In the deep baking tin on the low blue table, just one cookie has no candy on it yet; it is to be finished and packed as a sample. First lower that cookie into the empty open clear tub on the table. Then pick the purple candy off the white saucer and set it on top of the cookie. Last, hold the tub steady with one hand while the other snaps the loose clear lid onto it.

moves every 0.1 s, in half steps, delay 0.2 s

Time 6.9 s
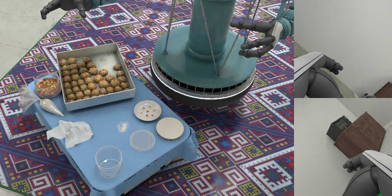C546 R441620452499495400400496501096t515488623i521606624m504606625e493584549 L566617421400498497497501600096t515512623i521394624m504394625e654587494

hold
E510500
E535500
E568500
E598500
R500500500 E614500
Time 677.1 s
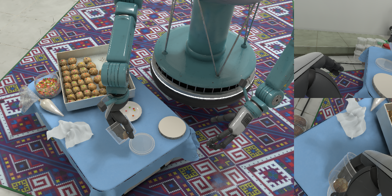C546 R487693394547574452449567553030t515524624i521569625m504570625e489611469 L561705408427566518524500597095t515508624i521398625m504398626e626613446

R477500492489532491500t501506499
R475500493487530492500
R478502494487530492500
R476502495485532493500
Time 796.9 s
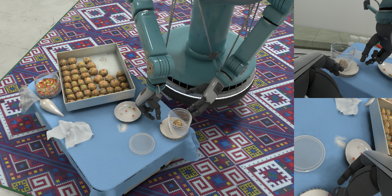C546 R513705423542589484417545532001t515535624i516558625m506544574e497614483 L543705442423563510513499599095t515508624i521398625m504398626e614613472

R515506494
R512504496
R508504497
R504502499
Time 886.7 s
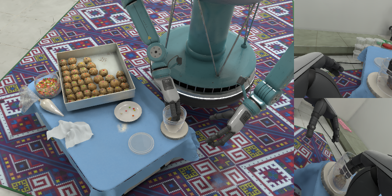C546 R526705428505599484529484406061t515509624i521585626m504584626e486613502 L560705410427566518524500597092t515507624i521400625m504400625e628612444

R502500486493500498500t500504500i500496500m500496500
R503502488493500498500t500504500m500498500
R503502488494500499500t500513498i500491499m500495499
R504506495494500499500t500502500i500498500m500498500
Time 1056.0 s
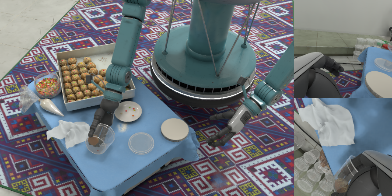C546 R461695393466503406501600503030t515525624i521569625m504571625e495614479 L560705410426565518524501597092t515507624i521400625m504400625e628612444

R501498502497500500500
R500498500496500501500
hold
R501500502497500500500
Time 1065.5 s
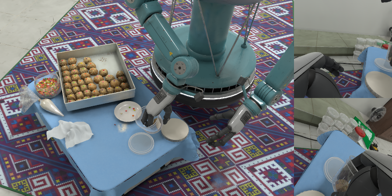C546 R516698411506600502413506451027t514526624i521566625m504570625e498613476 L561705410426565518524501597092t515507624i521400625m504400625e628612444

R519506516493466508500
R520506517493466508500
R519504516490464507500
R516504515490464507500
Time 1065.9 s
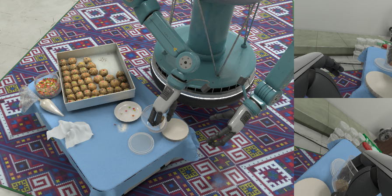C546 R520699414499600498428498431027t514526624i521566625m504570625e495614479 L561705410426565518524501597092t515507624i521400625m504400625e627612444

R516504515492466506500
R516506515492466506500
R518506514491466504500
R516506515491466504500
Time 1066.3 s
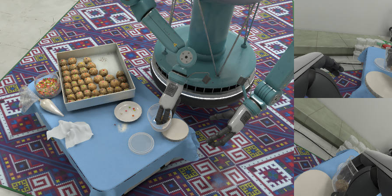C546 R523700417495599490448489415027t514526624i521566625m504570625e492614482 L560705410426565518524501597092t515507624i521400625m504400625e627612444

R515504514491466501500
R513504515491464501500
R515506514491464501500
R514510512491466501500
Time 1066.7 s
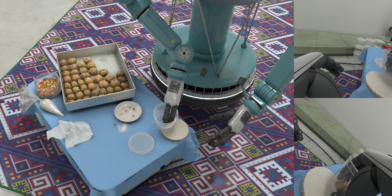C546 R527701420496598483471482406027t515526624i521566625m504570625e487613485 L561705410426565518524501597092t515507624i521400625m504400625e627612444

R514510512491466501500
R512510513491466501500
R511508512493466500500
R510508510494468499500
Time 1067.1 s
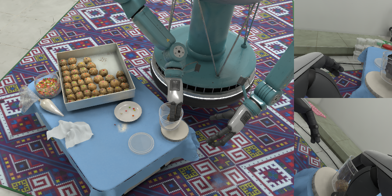C546 R530703423500597476497476403027t515526624i521566625m504570625e484613485 L561705410426565518524501597092t515507624i521400625m504400625e627612444

R509508509496472498500
R509506509496476498500
R509504506496480498500
R508504504497482500500
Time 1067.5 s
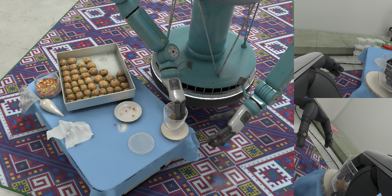C546 R532705425506596472518472406027t515526624i521566625m504570625e481612483 L561705410426565518524501597092t515507624i521400625m504400625e627612444

R505504504497484500500
R502504503499488498500
R501502502500492500500
R501500502500496500500
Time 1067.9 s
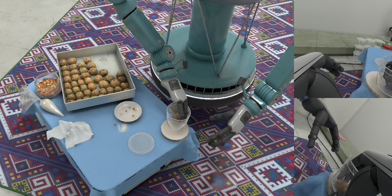C546 R534705426511595471529469410027t515526624i521566625m504570625e480612481 L561705410426565518524501597092t515507624i521400625m504400625e627612444

R501500502500498500500
hold
hold
hold
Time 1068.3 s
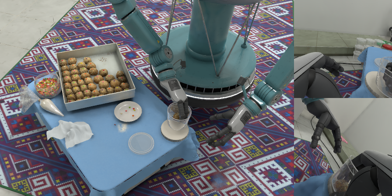C546 R534706426511595471532469410027t515526624i521566625m504570625e480611481 L561705410426565518524501597092t515507624i521400625m504400625e627612444

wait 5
R500502500
R500504500499500498500
R500504500
R498506501498500497500
R500506500t500505499
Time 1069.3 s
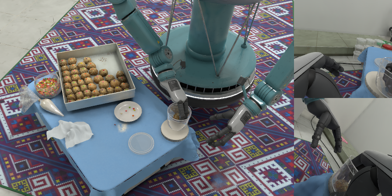C546 R534706426512595471532469411027t515526624i521566625m504570625e480612481 L561705410426565518524501597092t515507624i521400625m504400625e627612444

R500506500499500498500
R501504502499500498500
R498504501
R500504500
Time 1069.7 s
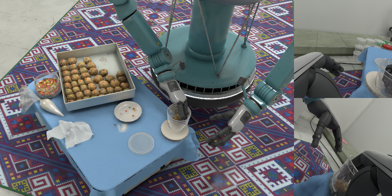C546 R534707426514594470531467411027t515526624i521566625m504570625e482612480 L561705410426565518524501597092t515507624i521400625m504400625e627612444

hold
hold
hold
hold
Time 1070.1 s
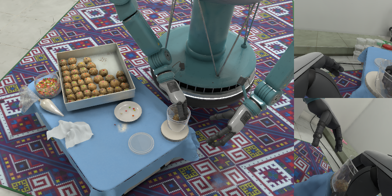C546 R534708426514594470531467411027t515526624i521566625m504570625e482612480 L561705410426565518524501597092t515507624i521400625m504400625e627612444

Rt500504499m500496499
Rt500502500m500498500
Rt500499500m500501500
Ri500501500m500501500
Rt500498500i500503500m500502500
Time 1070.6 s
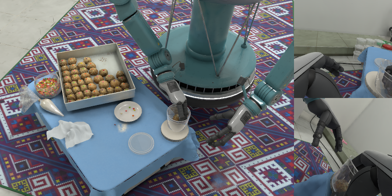C546 R534708426514594470531467411028t515525625i521566625m504570626e482612480 L561705410426565518524501597092t515507624i521400625m504400625e627612444

Rt500498500i500504500m500502500
Rt500496500i500504500m500504500
Ri500504500m500502500
Ri500503500
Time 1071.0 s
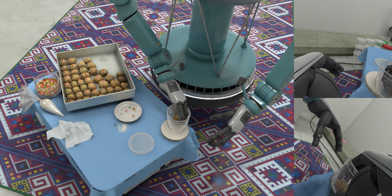C546 R534708426514594470531467411035t514522624i521570625m504574626e482612480 L561705410426565518524501597092t515507624i521400625m504400625e627612444

hold
Rt501500500i500501500
Ri500501500
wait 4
R498498501
R496494501
R494490502
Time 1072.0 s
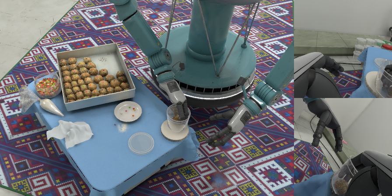C546 R534708426514594470531467411038t515520624i521573625m504574626e482612480 L561705410426565518524501597092t515507624i521400625m504400625e627612444

R494488502502502503500
R494486502505504506500
R494486502506504505500
R497488502508506504500
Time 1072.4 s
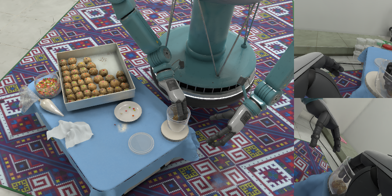C546 R533705426511595471531469410038t515520624i521573625m504574626e479611482 L561705410426565518524501597092t515507624i521400625m504400625e627612444

R498488504509508506500
R499488506511510505500
R500490510511514505500
R500494510510516503500
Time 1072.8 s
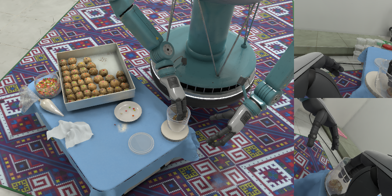C546 R532703428507597477527476407038t515520624i521573625m504574626e476611484 L561705410426565518524501597092t515507624i521400625m504400625e627612444

R503494510511516502500
R503494508508516501500e503502500
R504496509508516501500 L498500501
R503500508508516501500 L489500505500502500500
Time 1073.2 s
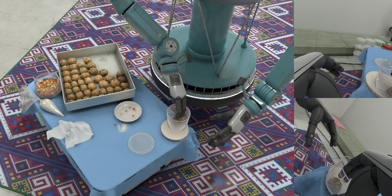C546 R532702430503599484516484403038t515520624i521573625m504574626e477611486 L560705410426565518524501597092t515507624i521400625m504400625e628612444

R503500508507514500500 L477500509501504502500
R503500508506512501500 L462500513502506503500
R503500508504510502500 L453498517501508504500
R502500503503506500500 L448498521501508504500
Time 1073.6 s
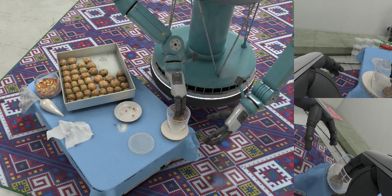C546 R533701432501599489505489401038t515520624i521573625m504574626e479612487 L556705412426564520526500597092t515507624i521400625m504400625e625613443

R501500502502504499500 L450500519502506503500
L449500518502504503500
L449498518
L455500516
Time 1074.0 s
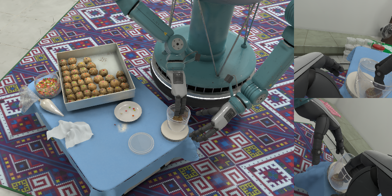C546 R533701432501600491502491400038t515520624i521573625m504574626e480612488 L545704416425562524531500595092t515507624i521400625m504400625e616613443

L465502513
L476500508
L484500505
L486500505
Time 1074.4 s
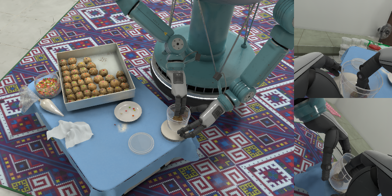C546 R533701432501600490502490400038t515520624i521573625m504574626e480612488 L537704419425561524531500595092t515507624i521400625m504400625e609614445

L486500505
hold
hold
hold
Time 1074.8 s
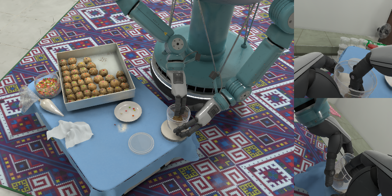C546 R533701433501600490502490400038t515520624i521573625m504574626e480612488 L535704420425561524531500595092t515507624i521400625m504400625e607613445

Lt500495500i500505500m500505500
hold
Lm500505500
Lm501500500
Lt500493501i500505501m500503500
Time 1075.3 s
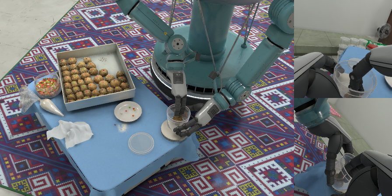C546 R533701432501600490502490400038t515520624i521573625m504574626e480612488 L535704420425561524531500595082t515502625i521405625m504405625e607613445

Lt500499500i500502500m500502500
Lt500494500i500504500
Lt501487500i500508500m500505500
Lt500499500i501500500m500501500
Lt500505500i500497500m500499500
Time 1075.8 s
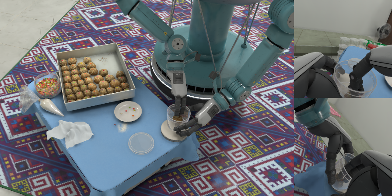C546 R533701432501600490502490400038t515520624i521573625m504574626e480612488 L535704420425561524531500595075t515497625i521408626m504407625e607613445

Lt500507499
hold
Lt500501500
hold
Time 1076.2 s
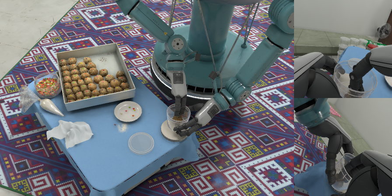C546 R533701433501600490502490400038t515520624i521573625m504574626e480612488 L535704420425562524531500595078t515500625i521407626m504407625e607613445

Lt500499500
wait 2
Lt500496500i500504500m500506500
Lt500490500i500510500m500511500
Lt500489500i500511500m500511500
Lt500501500i500499500m500505500
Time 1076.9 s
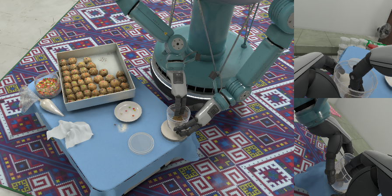C546 R533701433501600490502490400038t515520624i521573625m504574626e480612488 L535704420425561524531500595071t515496624i521410626m504411625e607613445

Lt500498500i500499500m500499500
Lt501493500i500502500m500500499
Lt501490500i500504500m500501500
Lt500492500
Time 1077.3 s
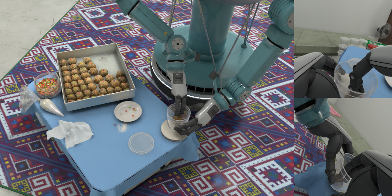C546 R533701432501600490502490400038t515520624i521573625m504574626e480612488 L535704420425562524531500595069t515496624i521410626m504414625e607613445

Li500505500m500504500
hold
hold
hold
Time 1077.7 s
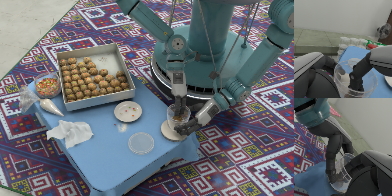C546 R533701432501600490502490400038t515520624i521573625m504574626e480612488 L535704420425561524531500595067t515495624i521411625m504414625e607613445

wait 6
R498502501
R500504503
R501506502
R501506502
hold
R500502500
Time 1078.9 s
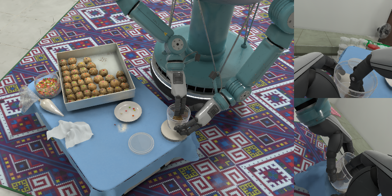C546 R533702433500600490502490400038t515520624i521573625m504574626e480612488 L535704420425562524531500595067t515495624i521411625m504414625e607613445

Rm500499499
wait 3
R499500498
hold
R498502497
R498502497i500500501
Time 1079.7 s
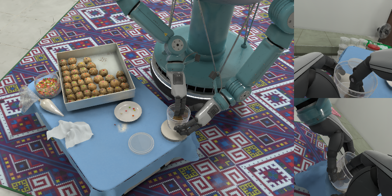C546 R533703433501600490502490400038t515520624i521573625m504573625e480612488 L535704420425561524531500595067t515495624i521411625m504414625e607613445

hold
R499502498i500501501
R498502497
hold
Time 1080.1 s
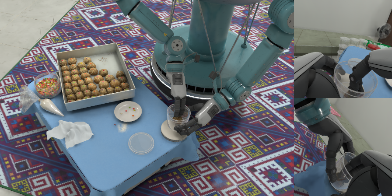C546 R533703432501600490502490401037t515520624i521573626m504573625e480612487 L535704420425562524531500595067t515495624i521411625m504414625e607613445

hold
hold
Ri501500499
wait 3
R500496500
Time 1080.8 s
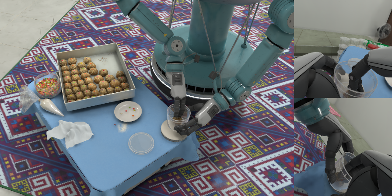C546 R532703432501600490502490400038t515520624i522574625m504573625e480612487 L535704420425562524531500595067t515495624i521411625m504414625e607613445

R500490497i499500500
R498480494
R497470492
R495458489
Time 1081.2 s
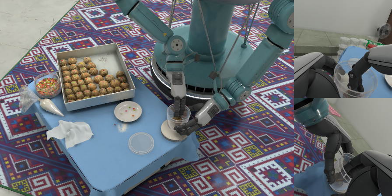C546 R532701431501600490502490400038t515520624i521574625m504573625e479612487 L535704420425561524531500595067t515495624i521411625m504414625e607613445

R494452485501498502500e469488491
R483452480501492502500
R473458480503486500500 L499498498
R466466480503482500500 L499496496
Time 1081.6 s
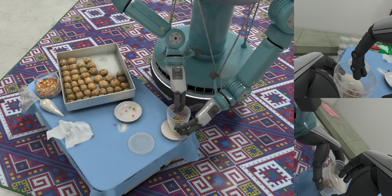C546 R530691428500600491504491400038t515520624i521574625m504573625e472610486 L535704420425561524531500595067t515495624i521411625m504414625e606613445

R464474482503478500500 L501498492
R469482485503482500500 L502498489
R479488488502488499500 L499498486
R491494494 L500498483t502493500
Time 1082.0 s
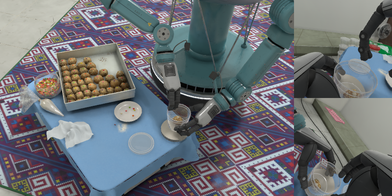C546 R523685425501600493518493402038t515520624i521574625m504573625e461604483 L535704418425561524531500595067t515495624i521411625m504414625e607613444

L500498483
L501500484
L501500487
L500500490
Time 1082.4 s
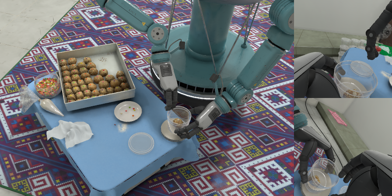C546 R522684424501600493520493402038t515520624i521574625m504573625e460603482 L535704415425561524531500595067t516495624i521411625m504415625e606613442

L500502493t499493500
L499502496
hold
L500502500
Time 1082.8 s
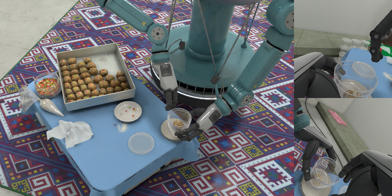C546 R522685424501600493520493402038t515520624i521574625m504573625e460603482 L535704413425561524531500595067t515495624i521411625m504415625e603612441

hold
L500502500
hold
hold
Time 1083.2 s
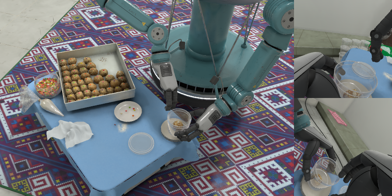C546 R522684424501600493520493402038t515520624i521574625m504573625e460603482 L535704413425561524531500595067t515495624i521411625m504415625e600611441

hold
Lt500496500i500502500m500501500
Lt499500500i500501500m500501500
Lt500501500i500499500m500499500
Lt500502500i500498500m500498500
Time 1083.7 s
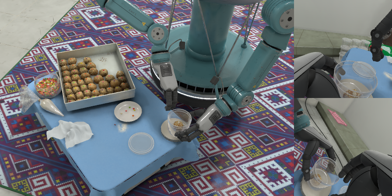C546 R522685424501600493520493402038t515520624i521574625m504573625e460603482 L535704413425562524531500595068t515495624i521411625m504414625e600611441

Lt500502500i500497500m500497500
Lt500503500i500497500m500497500
Lt500507500i500492500m500490500
Lt500509500m500488500
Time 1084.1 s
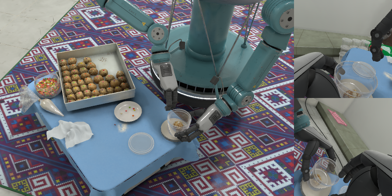C546 R522684424501600493520493402038t515520624i521574625m504573625e460603482 L535704413425562524531500595073t515498624i521408625m504412625e600611441

Li500494500
hold
hold
hold
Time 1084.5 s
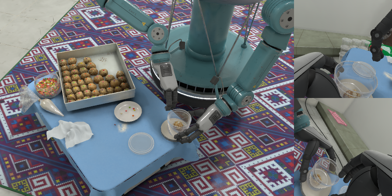C546 R522685424501600493520493402038t515520624i521574625m504573625e460603482 L535704413425562524531500595092t515507624i521400625m504400625e600611441

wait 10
Rt500499500i500501501
Rt500492501i499509502m500492496
Rt500481501i497520501m501479480
Rt500473500i495527499m502472461
Rt500474498i495522497m502480456
Ri497513497m501492471
hold
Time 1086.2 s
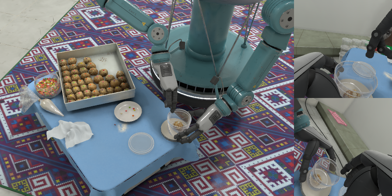C546 R522684424501600493520493402059t515499626i517598626m505547597e460603482 L535704413425562524531500595092t515507624i521400625m504400625e600611441

Rm500500496
hold
hold
R497500500500498500500t500509501i500496501 L502500499
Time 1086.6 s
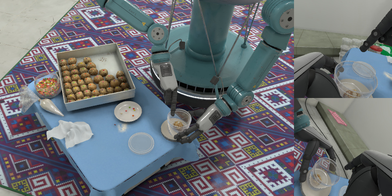C546 R522684424501600493520493402072t515488623i515605624m506544575e460603482 L535704413425562524531500595092t515507624i521400625m504400625e600611441

R493502500t500515502i500491502 L503500498
R488504501500496500500t500515499i500489501 L506500498
R483506500501494502500t500513494i500487497 L510500497
R479508498501492502500t500512487i500489493 L514500495
R474508499500492500500t501511484i500488486 L517500493
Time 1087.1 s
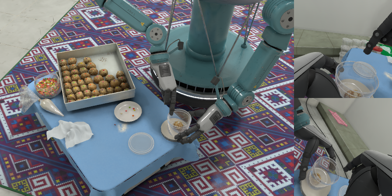C546 R521685424502600493522493403052t515503624i515595626m506544575e458602482 L536704413425561524531500595092t515507624i521400625m504400625e602612441

R470508500500490500500t501509488i501489485 L519500491
R464510499500488500500t501511493i501490489e476482491 L521500492
R462512498502486499500t501510497i501490495 L524498492
R459514498502486499500t501511499i501491499 L526500491
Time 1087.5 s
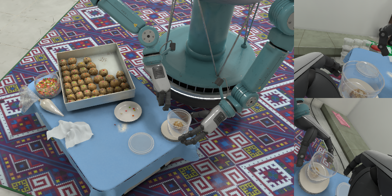C546 R515687424501600494529494405030t516516608i516578610m506544575e454599481 L540704411425562524531500595092t515507624i521400625m504400625e607612440

R456514497500486500500t501509500i501488500 L527500490
R453514497501484502500i501488500 L529500492
R450514497501484502500i501495500 L531500495
R448514496500484500500t500504500i500495500 L529500496499500498500
